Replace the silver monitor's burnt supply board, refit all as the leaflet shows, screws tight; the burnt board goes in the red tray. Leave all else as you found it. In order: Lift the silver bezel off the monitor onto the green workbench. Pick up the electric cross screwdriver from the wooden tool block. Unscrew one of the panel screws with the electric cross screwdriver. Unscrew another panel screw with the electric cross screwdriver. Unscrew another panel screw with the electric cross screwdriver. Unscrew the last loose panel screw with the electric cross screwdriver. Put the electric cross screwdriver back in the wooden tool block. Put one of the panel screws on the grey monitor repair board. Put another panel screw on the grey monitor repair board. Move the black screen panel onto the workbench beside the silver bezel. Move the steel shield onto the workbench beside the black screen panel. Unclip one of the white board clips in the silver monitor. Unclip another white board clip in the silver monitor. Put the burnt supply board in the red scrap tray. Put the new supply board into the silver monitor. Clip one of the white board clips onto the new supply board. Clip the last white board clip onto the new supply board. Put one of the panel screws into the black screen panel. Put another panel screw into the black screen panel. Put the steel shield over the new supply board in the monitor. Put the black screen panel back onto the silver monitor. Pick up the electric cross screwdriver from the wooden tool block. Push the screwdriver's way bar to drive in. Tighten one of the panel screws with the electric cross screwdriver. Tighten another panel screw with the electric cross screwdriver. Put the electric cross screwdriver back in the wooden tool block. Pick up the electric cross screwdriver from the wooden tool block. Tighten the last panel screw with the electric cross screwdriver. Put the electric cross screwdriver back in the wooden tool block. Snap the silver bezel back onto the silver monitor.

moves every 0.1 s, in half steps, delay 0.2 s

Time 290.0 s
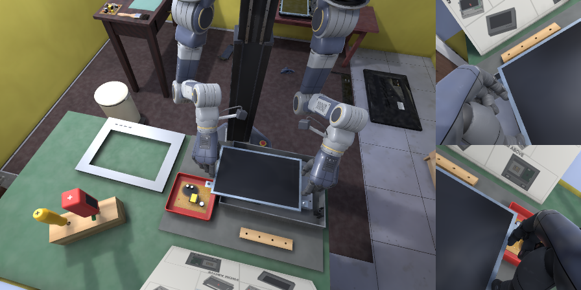C560 R502660322516599496480499402034t514513624i515580626m506544574r490540566l479539559e466659402 L572660308485599502521501598033t515486624i515419625m506456575r490460566l479461560e589659391

R544512497 L505512502i503503501
Rt516504500 L487504507
hold
R517500505t517504499 Lt516497499
hold
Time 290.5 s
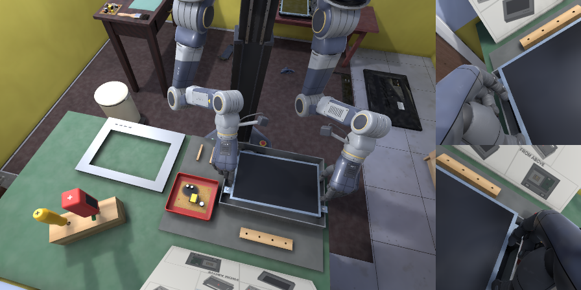C560 R514663319516599496480500402034t514513624i515580625m506544574r490540566l479539559e465657394 L585663305485599502520501598034t515487625i515419626m506456575r490460566l479461560e591659390

Ri503498501
Li503503500
R517500505 L479502506
R515504507499502498500t517504499 L476510504499506504500
R516508509t518504499 L474512505
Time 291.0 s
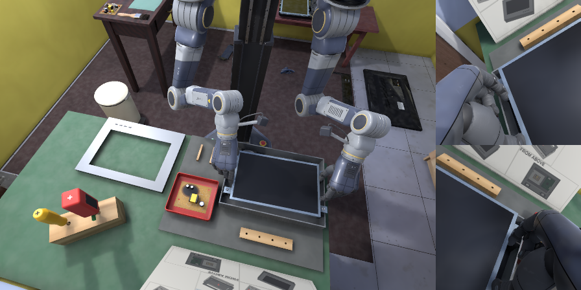C560 R514663319516599496481500402034t514513624i515581625m506544574r490540566l479539559e465657394 L585663305485599502520501598034t515487624i515419626m506456575r490460566l479461560e591659390

Rt518504500i503497500 L477508506
Li503503499
L479500506501504504500
hold
Lt515497499
